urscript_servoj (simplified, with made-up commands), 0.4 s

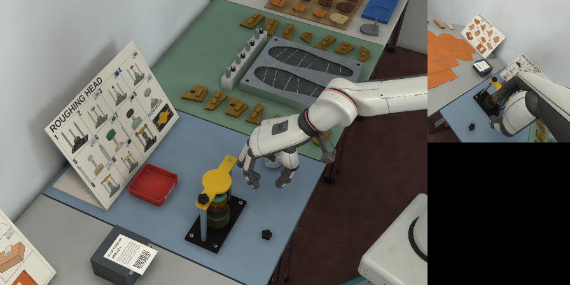R joints -32 -18 128 -7 39 -14, 432 269 248, -1 1 -100, 83 56 0, 36, tips 21 38 176, 34 95 178, 9 95 178, -14 57 94, -31 55 84. Torso joints 472. Base. Camera -92 1006 1350, 47 -49 -73, -72 -69 0
servoj([-0.5616, -0.3219, 2.2377, -0.1170, 0.6731, -0.2407])
rq_move(188)
set_thumb([0.021, 0.038, 0.176])
set_index([0.034, 0.095, 0.178])
set_middle([0.009, 0.095, 0.178])
set_ring([-0.014, 0.057, 0.094])
set_little([-0.031, 0.055, 0.084])
set_torso([0.472])
set_base([0.000, 0.000, 0.0000])

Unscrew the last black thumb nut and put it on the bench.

servoj([-0.7230, -0.2288, 2.1332, -0.6459, 0.8114, 0.5196])
set_thumb([0.021, 0.039, 0.176])
set_little([-0.030, 0.055, 0.083])
set_base([0.000, 0.000, 0.0001])
